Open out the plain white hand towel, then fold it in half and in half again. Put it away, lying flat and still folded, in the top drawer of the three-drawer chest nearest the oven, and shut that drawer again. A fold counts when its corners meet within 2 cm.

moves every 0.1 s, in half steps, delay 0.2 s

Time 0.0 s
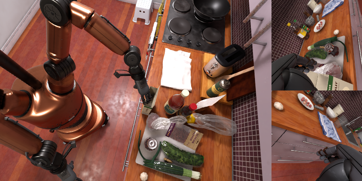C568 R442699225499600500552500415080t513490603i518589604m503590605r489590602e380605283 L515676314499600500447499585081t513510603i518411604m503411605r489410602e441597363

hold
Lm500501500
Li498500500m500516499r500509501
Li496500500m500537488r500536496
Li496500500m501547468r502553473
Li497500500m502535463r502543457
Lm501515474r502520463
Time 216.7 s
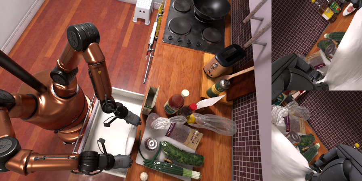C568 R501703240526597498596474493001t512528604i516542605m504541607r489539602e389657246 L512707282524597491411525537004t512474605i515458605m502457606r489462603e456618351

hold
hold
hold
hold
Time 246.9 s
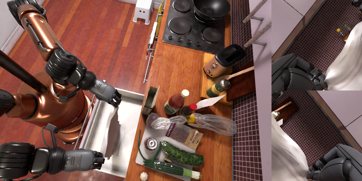C568 R479633245539592497592460495000t510531606i514542605m502542606r489539602e367629253 L489633288536592484416539537000t513470604i517457606m504459606r490461602e406609368

hold
hold
hold
hold
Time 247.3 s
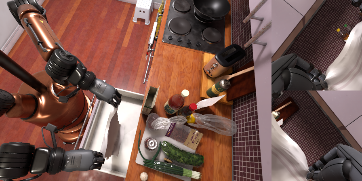C568 R479633245539592497592460495000t510531606i514542605m502542606r489539602e367629253 L489633288536592484416539537000t513470604i517457606m504459606r490461602e406609368

hold
hold
hold
hold
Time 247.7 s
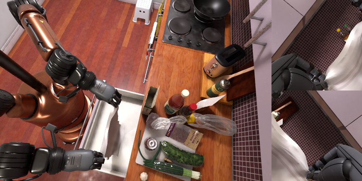C568 R479633245539592497592460495000t510531606i514542605m502542606r489539602e367629253 L489633288536592484416539537000t513470604i517457606m504459606r490461602e406609368

hold
hold
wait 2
R491510502501500506500 L491510502504500507500
R485524503501500515500 L485524503507500514500
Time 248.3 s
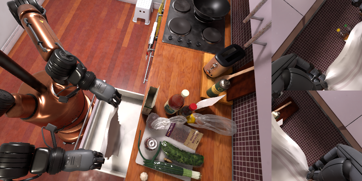C568 R479633245539592497592460495000t510531606i514542605m502542606r489539602e367629253 L489633288536592484416539537000t513470604i517457606m504459606r490461602e406609368

R481534504501500521500 L481534504508500518500
R476542507500500525500 L476542507509500523500
R469546509500500527500 L470546507511500525500
R465548510502498527500 L465548508511500525500
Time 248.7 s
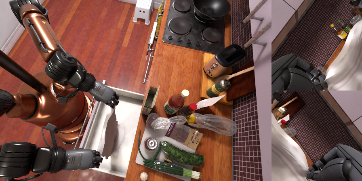C568 R476638245531595498595469494000t510531606i514542605m502542606r489539602e367629254 L486638289528595488412530538000t513470604i517457606m504459606r490461602e408609368

R463548508502500527500 L463548510511500525500
R461546508502500527500 L461548509511500525500
R461546509502500527500 L463548510511500525500
R461550509502500527500 L463550510511500525500
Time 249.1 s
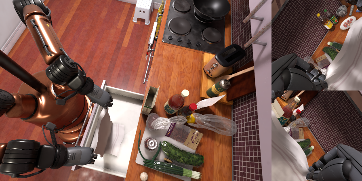C568 R467650247509600499599491494000t510531606i515542605m502542606r489539602e365628254 L477650291507600497409508540000t513470604i517457606m504459606r490461602e410609369

R463554510502500529500 L463554510513500525500
R463558510502500529500 L463556510513500525500
R463560508500498529500 L463558508511500525500
R463562508500498529500e504510491 L463562508510500527500
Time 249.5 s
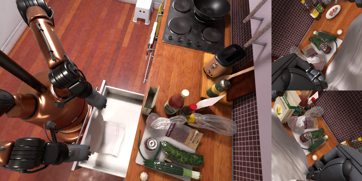C568 R457661250488599501599512494000t510530606i515542605m502542606r489539602e364627254 L468661293488599506409487539000t513470604i517457606m504459606r490461602e413609369

R465562508502500529500 L465562508512500527500
R470564507502500527500 L467564509513500525500
R474566506501500523500 L472566508510500521500
R476570507502500519500 L478570505507500516500
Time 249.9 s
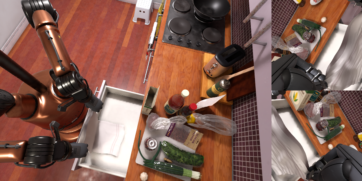C568 R449675252467594502594533495000t510530606i515542605m502542606r489539602e364629252 L459674295469594514414466537000t512470604i517457606m504459606r490461602e417608368

R483572504501500513500 L485572505504500511500
R491574502500500508500 L491572502503500507500
R494574501 L493574503503500505500
R496574501499500504500e508524481 L495574503501500504500
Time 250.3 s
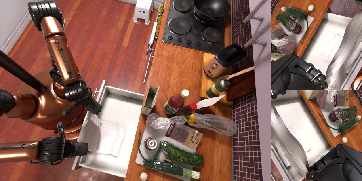C568 R444690253456590503589544495000t510530606i515542605m502542606r489539602e366631251 L454690297459589518418455536000t512470604i517457606m504459606r490461602e423608365

R496574499501500504500 L496574501501500504500
R496574501501500504500 L496574501501500504500
R496574499499500504500 L496574501501500504500
R496572501499500504500 L496572501501500504500
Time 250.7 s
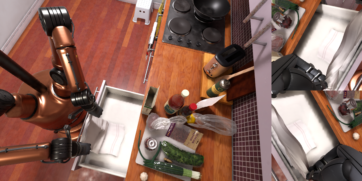C568 R442706253452588503588548495000t510530606i515542605m502542606r489539602e368636247 L453706297456587520420451535000t512470604i517457606m504459606r490461602e433609359

R498562501501500504500 L496562501501500502500
R498548500 L498548501501500502500
R498526500500500502500 L498526500
hold
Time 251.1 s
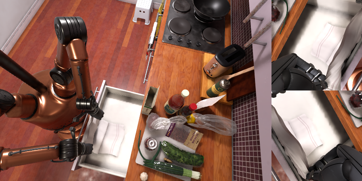C568 R441720253449586503586551495000t510530606i515542605m502542606r489539602e372640245 L452720297453586521421448534000t512470604i517457606m504459606r490461602e446613353

L500500502
hold
hold
hold
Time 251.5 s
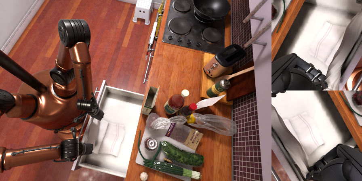C568 R441722254448586503585552495000t510530606i515542605m502542606r489539602e373642244 L452722297452585521422448534000t512470604i517457606m504459606r490461602e449614351

hold
hold
hold
hold
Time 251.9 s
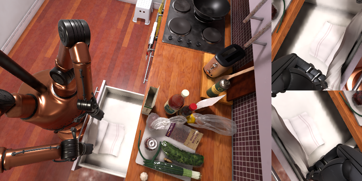C568 R441722254448586503585552495000t510530606i515542605m502542606r489539602e373642244 L452722297452585521422448534000t512470604i517457606m504459606r490461602e449614351

hold
R513512497499500496500 L513512499499500498500
R528526494499500494500 L526526496497498495500
R541540491500502492500 L539540492497498493500
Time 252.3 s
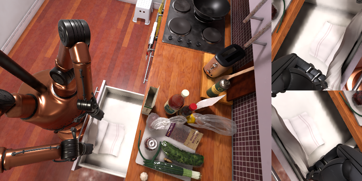C568 R441723253449586503586551495000t510530606i515542605m502542606r489539602e373642244 L452722297453586521421448534000t512470604i517457606m504459606r490461602e449614351

R545546490500502490500 L547546492496498491500
R548548488499502487500e529542490 L549550491494498488500
R548550488498500483500 L547550490493500484500
R548550487498500481500 L547548490492500482500e544534477
